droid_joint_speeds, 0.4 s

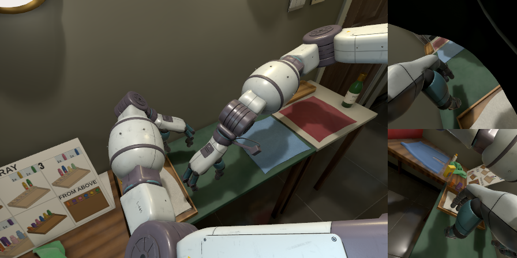R joints 91 15 -96 106 -129 49 -151, 524 260 112, 1 3 -100, 31 95 3, 64, tips 22 16 153, 30 100 155, 6 100 155. L joints 71 38 -48 76 95 -93 -85, 718 230 113, -1 -1 -100, 39 92 -1, 64, tips 21 -15 153, 30 -100 154, 6 -100 155. Torso joints 496. Base. Camera 244 478 718, 58 -41 -70, -65 -75 -10

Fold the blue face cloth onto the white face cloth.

[-0.01, 0.49, -0.06, 0.44, -0.07, -0.06, -0.05, 0.46, 0.000, 0.000, 0.000, 0.000, 0.000, 0.000, 0.000, 0.000, 0.000, -0.09, -0.15, -0.03, 0.31, -0.14, 0.19, 0.42, 0.46, 0.000, 0.000, 0.000, 0.000, 0.000, 0.000, 0.000, 0.000, 0.000, 0.000, 0.000, 0.000, 0.000]
